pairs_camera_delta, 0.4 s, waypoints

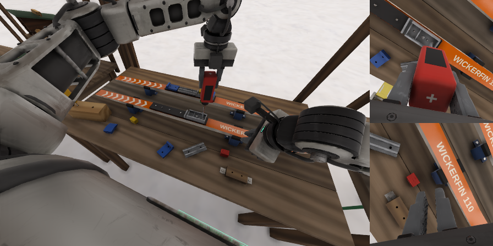R 192 44 380, -3 15 99, 58 -81 14, 13. L 82 -135 426, 0 62 79, 100 0 0, 42. Base. Head 23 52. Camera 518, 0 -62 -78

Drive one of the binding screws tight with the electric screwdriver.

R: position x=+0 y=-1 z=+1 rotation rx=-0.1 ry=+0.0 rz=+0.0 | L: position x=+0 y=+7 z=+10 rotation rx=-0.4 ry=+0.1 rz=+0.0 grip=-14 | base forward=+0 left=+0 turn_left=+0.0
